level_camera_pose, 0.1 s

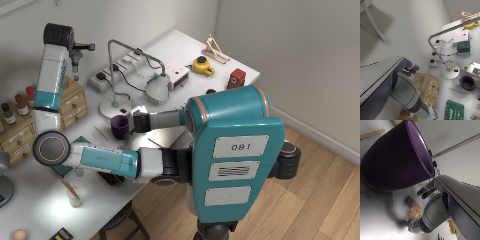R -107 1251 1115, 25 91 34, -53 -17 83, 59, tips 15 9 122, 23 83 123, 6 84 123, -9 30 72, -17 31 63. L -306 826 985, 0 100 0, 11 0 -99, 93, tips 15 10 122, 21 -103 119, 4 -105 123, -13 -106 119, -28 -101 98. Camera 1277, 4 74 67, 100 -6 0
R473813529525591534447483583059t500500500i500500500m500500500r500500500l500500500 L424706496500600500511500401093t500500500i500500500m500500500r500500500l500500500

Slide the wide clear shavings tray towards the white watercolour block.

R474812528523591535444483581045t502519498i499491500m500489499r500499496l500499496 L423707496
